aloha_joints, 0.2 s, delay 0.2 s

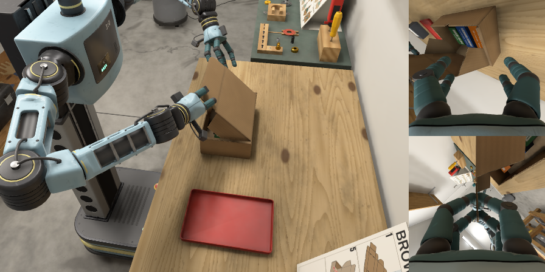R joints 75 78 -84 128 -45 23 -18, 439 -84 1059, 32 89 -32, -68 -2 -73, 0, tips 19 -6 130, 19 7 131, -19 8 130, -19 -6 131. L joints 44 82 -48 129 -84 42 117, 454 167 1005, 42 -64 -65, 35 77 -53, 91, tips 18 54 131, 19 -53 132, -19 -52 132, -19 52 132. Torso joints 693. Base. Camera 575 -799 1675, -14 67 -73, 98 18 -2
[0.763, 1.424, -0.846, 2.256, -1.475, 0.731, 2.042, 0.81, 0.018, 0.054, 0.131, 0.019, -0.053, 0.132, -0.019, -0.052, 0.132, -0.019, 0.052, 0.132, 1.308, 1.355, -1.474, 2.238, -0.787, 0.403, -0.310, 0.00, 0.019, -0.006, 0.130, 0.019, 0.007, 0.131, -0.019, 0.008, 0.130, -0.019, -0.006, 0.131, 0.693, 0.000, 0.000, 0.000]

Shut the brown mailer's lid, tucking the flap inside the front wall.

[0.787, 1.047, -0.786, 1.627, -0.883, 1.069, 1.220, 0.89, 0.018, 0.058, 0.131, 0.019, -0.058, 0.131, -0.019, -0.058, 0.131, -0.019, 0.058, 0.131, 0.932, 1.393, -1.247, 2.300, -0.456, 0.232, -1.070, 0.00, 0.019, 0.005, 0.123, 0.019, -0.015, 0.118, -0.019, -0.013, 0.119, -0.019, 0.016, 0.119, 0.693, 0.000, 0.000, 0.000]
